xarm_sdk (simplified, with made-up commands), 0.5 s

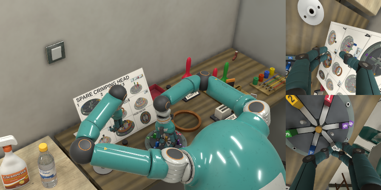R 325 43 850, -19 -6 -98, -85 -49 20, 0, tips 0 -8 145, 12 12 147, -12 1 144. L 503 239 958, 32 0 -95, 91 29 30, 29, tips 0 24 145, 12 -23 147, -12 -23 146. Base. Camera -616 921 2172, 62 -48 -63, -60 -80 2
right.set_servo_cartesian([324.8, 42.9, 850.4, 168.7, 2.3, -60.7])
right.set_gripper_position(0)
right.move_thumb(0.0, -8.3, 145.3)
right.move_index(11.5, 11.7, 147.3)
right.move_middle(-11.5, 1.1, 143.7)
left.set_servo_cartesian([503.4, 238.7, 958.3, 162.2, 5.2, 106.1])
left.set_gripper_position(199)
left.move_thumb(0.0, 23.7, 145.0)
left.move_index(11.5, -23.1, 146.7)
left.move_middle(-11.5, -22.6, 146.3)
base.move(0.0, 0.0, 0.0)

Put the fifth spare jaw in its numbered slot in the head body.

right.set_servo_cartesian([324.8, 43.0, 852.2, 168.7, 2.3, -60.7])
right.set_gripper_position(63)
right.move_thumb(0.0, -15.7, 145.6)
right.move_index(11.5, 18.1, 147.3)
right.move_middle(-11.5, 8.8, 144.4)
left.set_servo_cartesian([501.3, 211.7, 955.4, 162.1, 2.4, 95.2])
left.move_thumb(0.0, 23.8, 145.0)
left.move_index(11.5, -23.2, 146.6)
left.move_middle(-11.5, -21.9, 146.2)
base.move(0.1, 0.0, 0.0)
